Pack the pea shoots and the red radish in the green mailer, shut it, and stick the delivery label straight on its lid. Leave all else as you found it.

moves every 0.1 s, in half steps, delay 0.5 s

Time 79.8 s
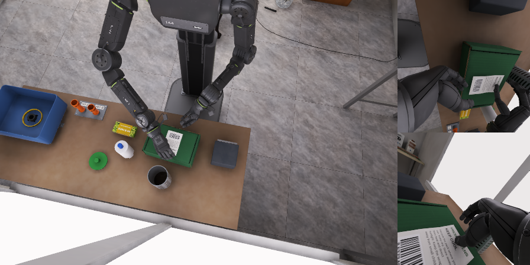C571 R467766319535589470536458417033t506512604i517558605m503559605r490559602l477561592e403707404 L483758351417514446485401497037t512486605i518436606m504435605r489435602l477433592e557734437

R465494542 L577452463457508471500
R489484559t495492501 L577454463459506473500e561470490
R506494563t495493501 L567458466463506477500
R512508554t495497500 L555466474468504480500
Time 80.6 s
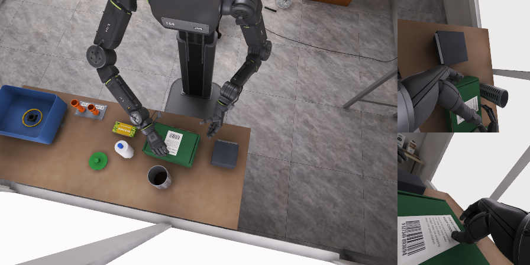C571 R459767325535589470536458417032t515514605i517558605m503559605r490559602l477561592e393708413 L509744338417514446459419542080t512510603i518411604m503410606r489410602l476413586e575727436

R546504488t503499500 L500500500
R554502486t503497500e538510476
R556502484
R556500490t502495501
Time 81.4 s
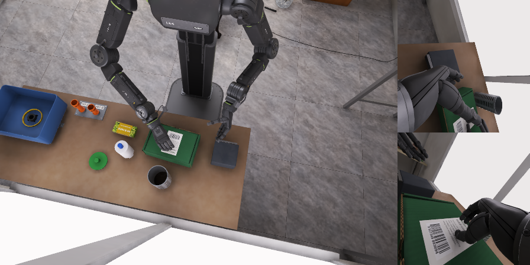C571 R467768329535589470536458417023t513523604i517558605m503559605r490559602l477561592e398712413 L515740335417514446454428551080t512510603i518411604m503410605r489410602l476413586e578726435

R508514536t499501500
R502512520t499502500
R487506512
R470502511
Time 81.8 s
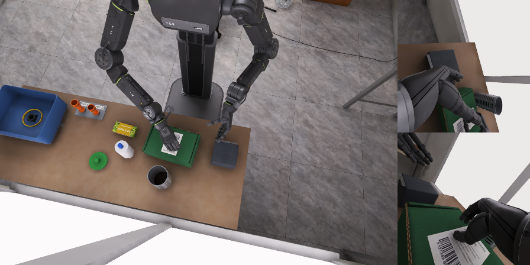C571 R474767331535589470536458417027t514518605i517558605m503559605r490559602l477561592e400715415 L515741335417514446454427551080t512510603i518411604m503410605r489410602l476413586e578726435

R454502515
R445500517
R444500519t498496501
R447496516
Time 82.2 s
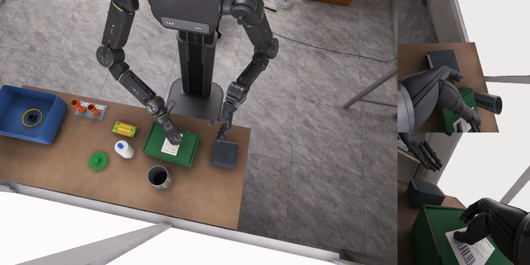C571 R475768337535589470536458417025t513521604i517558605m503559605r490559602l477561592e400717419 L515740335417514446454428551080t512510603i518411604m503410605r489410602l476413586e578725435

R463476512t498495501
R474452510t498493500i500503500m500502500r500502500l500502500
R472426520500506500500t499490500i500508500m500508500r500508500l500508500e450462510
R460414536500512497500t500488499i500513500m500513500r500513500l500513500e440460533
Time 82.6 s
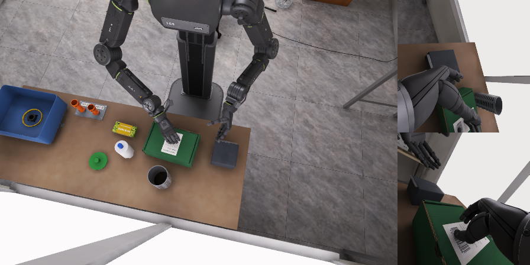C571 R470768339535589470536458417024t514522604i517558605m503559605r490559602l477561592e396716421 L515741335417514446454427551080t512510603i518411604m503410605r489410602l476413586e578726435

R445412555502520496500t501485500i500516500m500517500r500515501l500514498
R430418569500524494500t501484500i500518500m500518500r500518500l500513497
R424426574502526496500t501483499i500518499m500518500r500517500l501510496
R423432576500526494500t500488498
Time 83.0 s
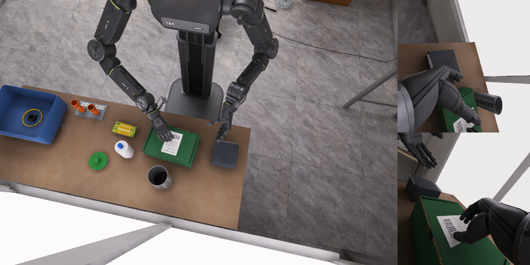C571 R463764341535589470536458417030t512517605i517560605m503560605r490560602l477562592e388712424 L515741335417514446454428551080t512510603i518411604m503410605r489410602l476413586e578726435

R433440566502522496500r500507500l500507497
R447452554502518496500l499505497
R466470534r500502500l499504498
R484484518
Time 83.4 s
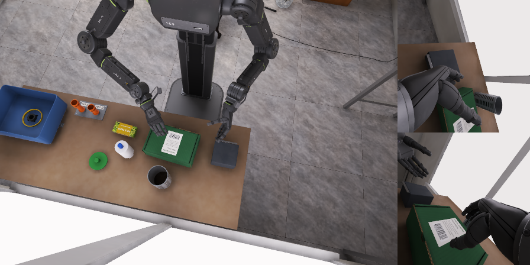C571 R455751349534588467526458413068t512499605i517580606m503580605r490580603l477578591e378706435 L515741335417514446454428551080t512510603i518411604m503410605r489410602l476413586e578725435

hold
hold
hold
R500500503
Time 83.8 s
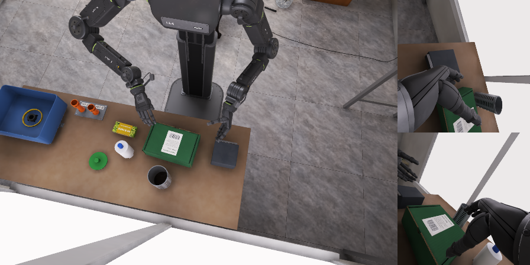C571 R444742359532588464515458411080t512490603i518589604m503589605r490590602l477586587e371701446 L515741335417514446454428551080t512510603i518411604m503410605r489410602l476413586e578725435

hold
hold
L503498503
hold
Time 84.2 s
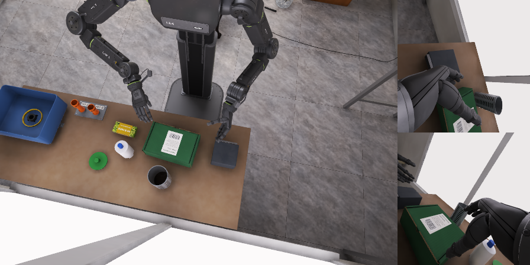C571 R443741360532588464513458410080t512490603i518589604m503589605r490590602l476588586e371700447 L515741335417514446454428551080t512510603i518411604m503410605r489410602l476413586e578725435

hold
hold
hold
hold
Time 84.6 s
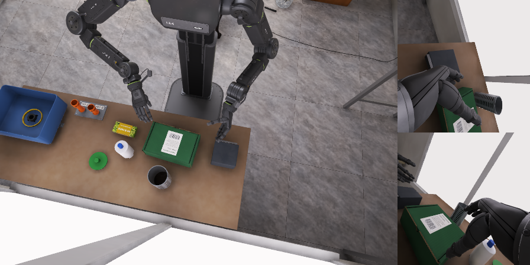C571 R443741360532588464513458410080t512490603i518589604m503589605r490590602l476588586e371700447 L515741335417514446454428551080t512510603i518411604m503410605r489410602l476413586e578725435

hold
hold
hold
hold
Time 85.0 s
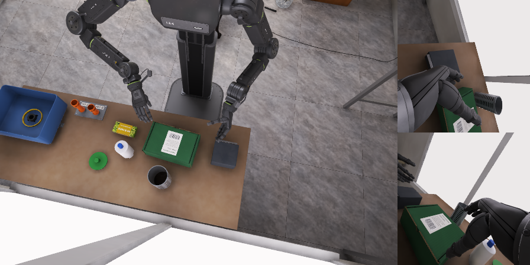C571 R443741360532588464513458410080t512490603i518589604m503589605r490590602l476588586e371700447 L515740335417514446454428551080t512510603i518411604m503410605r489410602l476413586e579725435

done
